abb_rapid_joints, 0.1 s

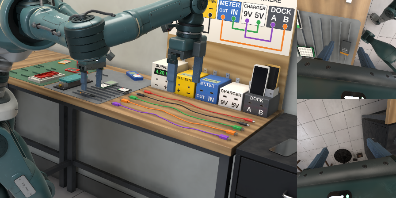R joints 97 86 -83 101 -87 104 -103, 374 -481 263, -1 0 -100, 89 46 -1, 110. L joints 80 51 -105 120 -106 73 5, 359 188 51, -1 -2 -100, -92 -40 2, 68. Torso joints 419. Base. Camera -220 -1442 594, 43 84 -32, 90 -44 6
T_ROB_R: MoveAbsJ [96.9,86.2,-82.9,100.8,-86.7,104.1,-102.6], vmax, fine, tool0;
T_ROB_R: g_MoveTo 110.0;
T_ROB_L: MoveAbsJ [79.7,51.3,-104.9,119.8,-106.4,72.9,5.3], vmax, fine, tool0;
T_ROB_L: g_MoveTo 67.8;
Set_torso [418.7];
Set_base [0.0,0.0,0.0];

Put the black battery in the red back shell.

T_ROB_L: MoveAbsJ [80.0,51.8,-105.0,117.9,-102.8,72.0,-9.6], vmax, fine, tool0;
T_ROB_L: g_MoveTo 67.7;
